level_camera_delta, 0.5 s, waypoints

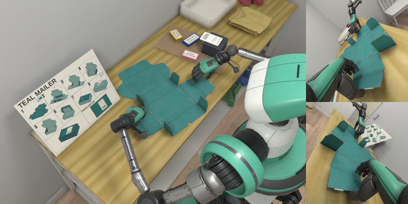R 274 1112 957, -20 98 6, -92 -17 -37, 55, tips 12 8 124, 21 78 125, 4 78 125, -12 79 122, -28 81 109. L -56 1109 686, -3 98 20, -52 16 -84, 53, tips 14 -10 124, 21 -78 126, 4 -78 126, -12 -79 122, -27 -81 109. Base. Camera 1149, 1 81 59, 100 -1 0

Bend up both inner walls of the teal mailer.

R453429458492500520487t505513499i500501500m500500500r500500500l500501500 L548428539518500488480t502490500i500499499m500499500r500500500l500499500 B500501500
